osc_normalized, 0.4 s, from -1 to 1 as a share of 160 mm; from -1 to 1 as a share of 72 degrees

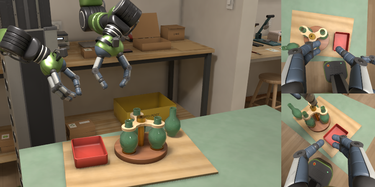R 501 -21 197, 56 36 -74, 53 -85 -1, 20, tips 0 -19 145, 12 18 147, -12 18 147. L 577 83 234, 41 -10 -91, -26 -97 -1, 39, tips 0 29 145, 12 -28 147, -12 -28 147. Base. Camera 1431 -352 561, -79 50 -35, 53 85 1

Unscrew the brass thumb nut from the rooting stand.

[0.013, 0.047, -0.006, -0.005, -0.005, 0.000, 0.67, 0.000, 0.000, 0.000, 0.000, 0.000, 0.000, 0.000, 0.000, 0.000, 0.010, 0.053, -0.010, -0.006, 0.001, 0.000, 0.38, 0.000, 0.000, 0.000, 0.000, 0.000, 0.000, 0.000, 0.000, 0.000, 0.095, 0.424, -0.002]
